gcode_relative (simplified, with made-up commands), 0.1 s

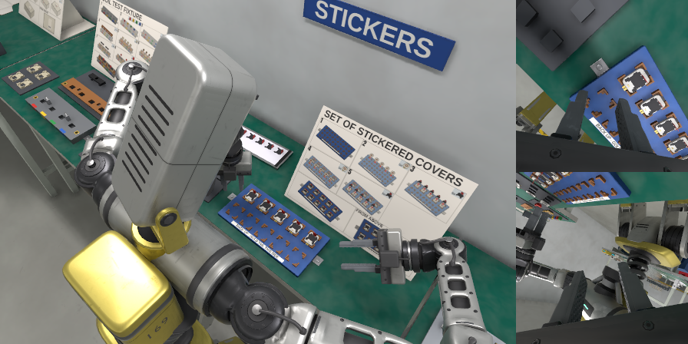R 316 -247 155, -46 82 -35, -55 -57 -61, 39. L 332 125 86, 1 -1 -100, 64 -77 1, 35. Base. Camera -105 -349 899, 49 42 -76, 65 -76 0

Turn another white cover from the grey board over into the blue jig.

T2 G91 G1 X-5.3 Y23.6 Z-0.1 A0.3 B0.3 C-3.6 S35.0
